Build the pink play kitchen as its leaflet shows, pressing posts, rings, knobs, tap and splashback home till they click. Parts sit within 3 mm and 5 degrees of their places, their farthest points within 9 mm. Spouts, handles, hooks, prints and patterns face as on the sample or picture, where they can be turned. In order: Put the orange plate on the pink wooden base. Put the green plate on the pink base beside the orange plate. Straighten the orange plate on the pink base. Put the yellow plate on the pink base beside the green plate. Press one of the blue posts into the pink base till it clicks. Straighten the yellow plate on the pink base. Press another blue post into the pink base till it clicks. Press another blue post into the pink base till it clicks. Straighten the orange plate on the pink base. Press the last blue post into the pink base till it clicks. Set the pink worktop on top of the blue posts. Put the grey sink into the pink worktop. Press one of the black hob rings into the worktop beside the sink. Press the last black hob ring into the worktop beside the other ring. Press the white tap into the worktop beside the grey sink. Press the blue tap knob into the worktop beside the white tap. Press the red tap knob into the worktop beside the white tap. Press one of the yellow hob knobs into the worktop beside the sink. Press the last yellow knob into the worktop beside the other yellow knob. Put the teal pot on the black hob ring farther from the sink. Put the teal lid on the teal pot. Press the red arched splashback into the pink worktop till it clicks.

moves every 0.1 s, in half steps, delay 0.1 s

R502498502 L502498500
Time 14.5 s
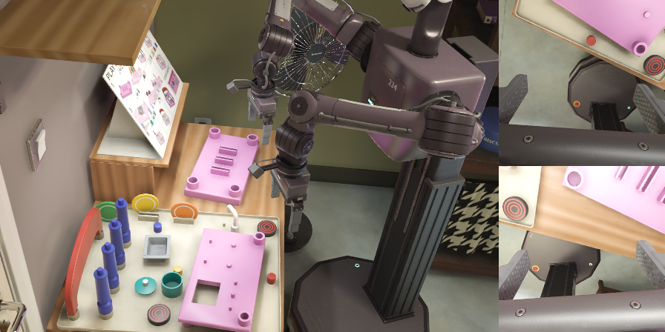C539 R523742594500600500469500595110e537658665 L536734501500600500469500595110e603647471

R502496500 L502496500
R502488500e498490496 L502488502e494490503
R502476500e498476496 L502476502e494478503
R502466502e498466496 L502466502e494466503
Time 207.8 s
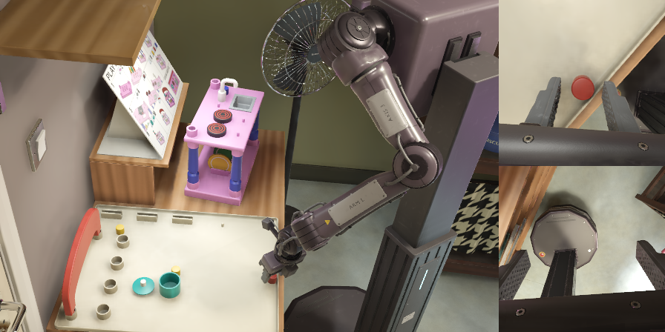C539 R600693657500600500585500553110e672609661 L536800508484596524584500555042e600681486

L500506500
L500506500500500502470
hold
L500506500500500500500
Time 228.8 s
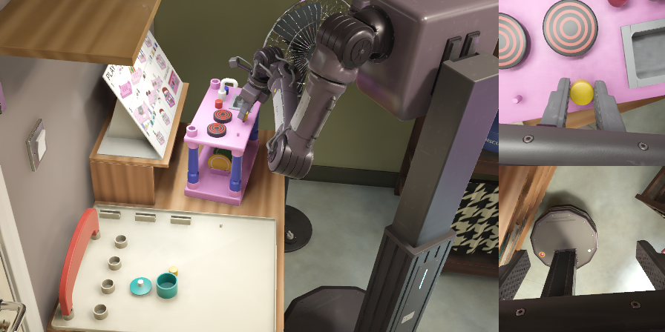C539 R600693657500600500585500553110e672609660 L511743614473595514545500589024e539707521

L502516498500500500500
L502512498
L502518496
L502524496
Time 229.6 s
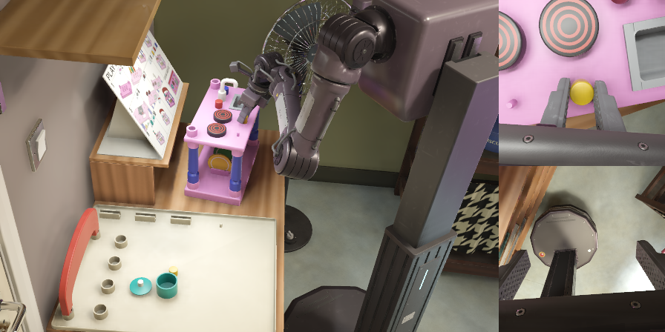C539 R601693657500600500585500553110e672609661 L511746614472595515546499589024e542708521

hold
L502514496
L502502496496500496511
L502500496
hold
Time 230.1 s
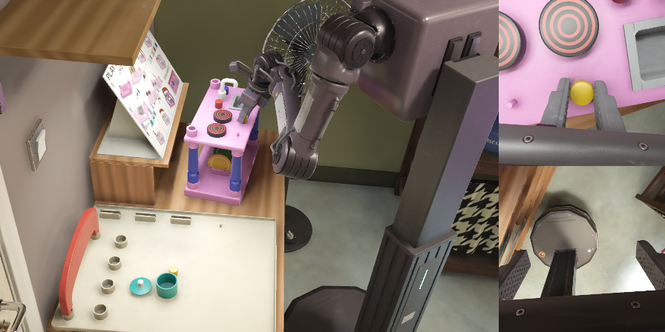C539 R600694658500600500585500553110e672609661 L511746614473595514546500589024e541708521

hold
L502494496
L502480498
L502468496
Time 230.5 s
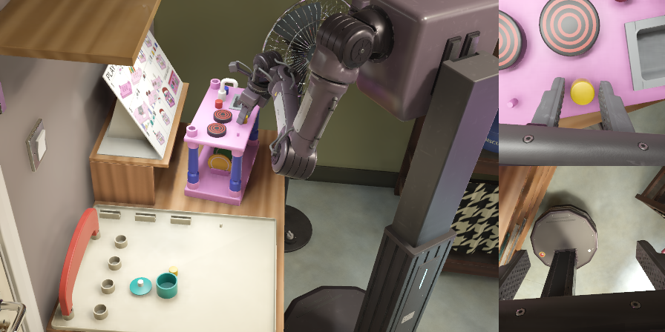C539 R600693657500600500585500553110e672609660 L512746613474596513546500589035e541708521

L504468480502494502500
L508476457506488501500
L513490426508480503500
L516500404511470505500
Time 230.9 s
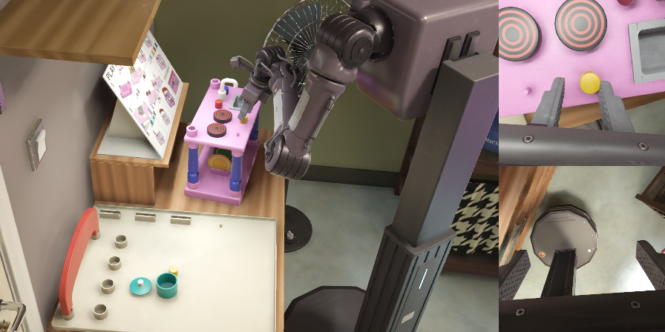C539 R600693658500600500585500553110e672609660 L512740609473595514542499591035e537706516

L515510394513466505500
L511518394513466505500
L506526397510464503500
L498532402508464503500
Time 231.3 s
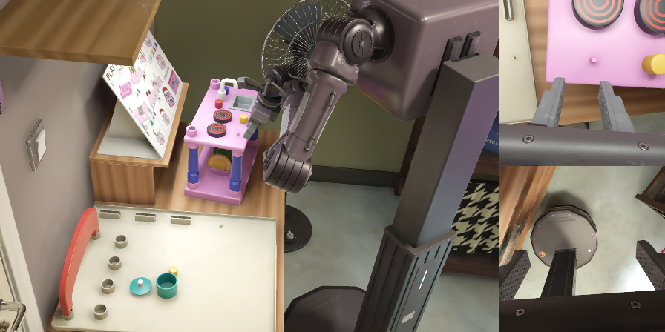C539 R600693657500600500585500553110e672609660 L515742587466593515519491598035e535695494

L493538406506464503500
L487540409504464504507
L477546410502462502500
L469550413500462502500
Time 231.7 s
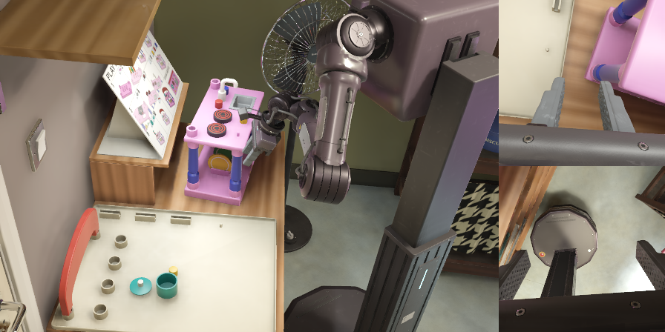C539 R600693657500600500585500553110e672609661 L514749567460591510492485599035e557689480

L462552417500464500500
L454554422500464498500
L448554427499464494500
L443552431501464494500
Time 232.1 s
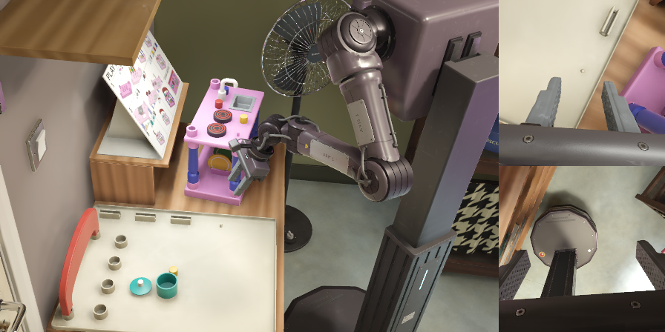C539 R601693657500600500585500553110e672609661 L505761548459591499464485592042e586690486

L441552432501464492500
L441552432503464490500e485548572
L439550434503464488500e462546562
L437548432503466488500e446546566
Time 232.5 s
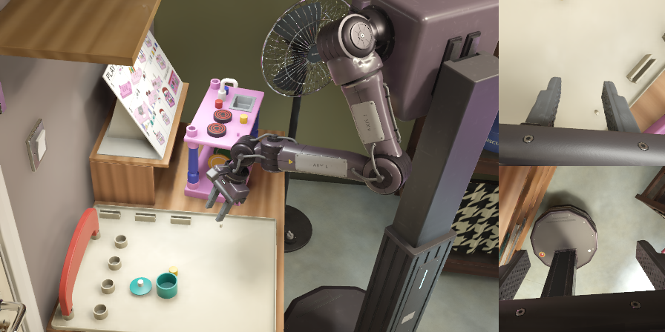C539 R600693658500600500585500553110e672609661 L492773534467594489439488578042e590699503

L435548434505466485500e432544567
L437546438506468483500e417536557
L442540442507470485500e412526541
L450534447505472485500e414516527
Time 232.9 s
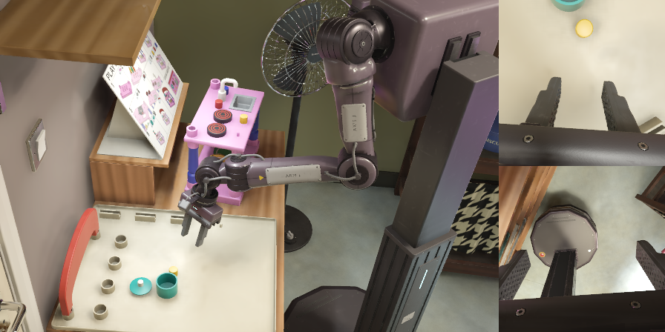C539 R600693657500600500585500553110e672609661 L478784520482597486420494560042e576709518

L464526459503480490500
L477514474501488494500
L493504487
L499498494
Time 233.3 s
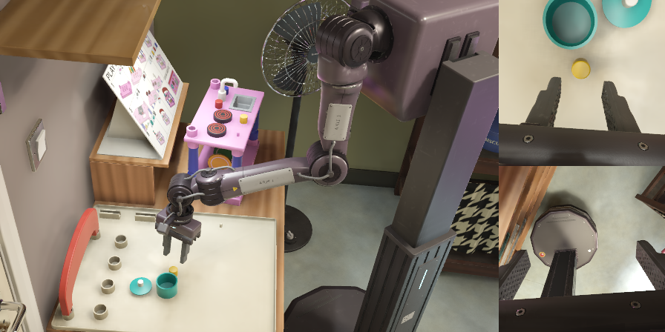C539 R600693657500600500585500553110e672609660 L470790511493599487411500546042e561711522

L504498498500500500500
hold
L500502500
L500514498
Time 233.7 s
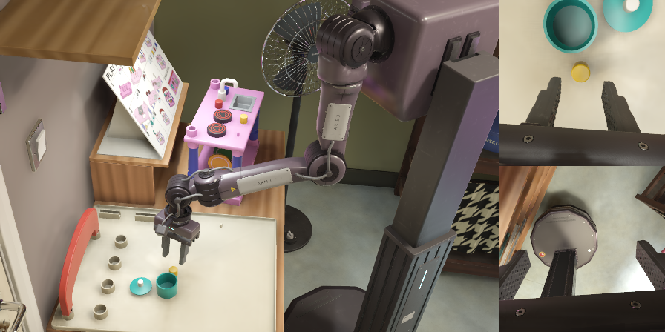C539 R600693657500600500585500553110e672609660 L469790510493599487411500546042e560711522

L499526494
L499540492
L499548492
L499538494
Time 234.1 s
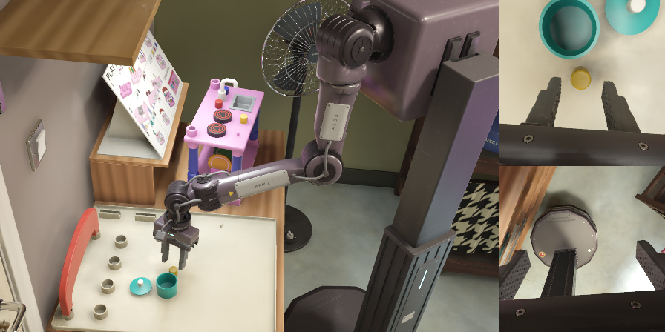C539 R600693657500600500585500553110e672609661 L469796510493599487411500546042e558711522

L500524496
L500510498
hold
hold
